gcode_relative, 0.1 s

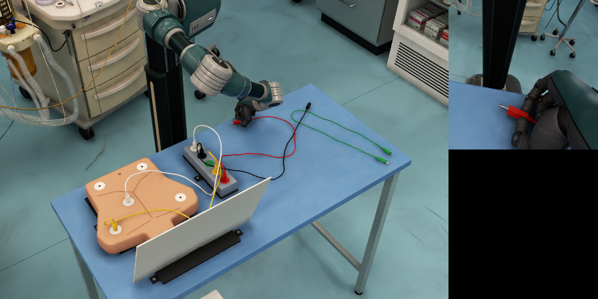R 314 -22 -3, -12 -32 -94, -87 49 -5, 0, tips 18 36 106, 19 58 107, 7 44 64, -10 41 57, -22 41 52. Base. Camera 1288 -1212 1340, -48 54 -69, 76 66 -1

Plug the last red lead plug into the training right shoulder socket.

G91 G1 X0.0 Y-0.9 Z13.9 A0.1 B0.1 C0.5 S0.4
M100 (index) -0.1 0.9 1.2
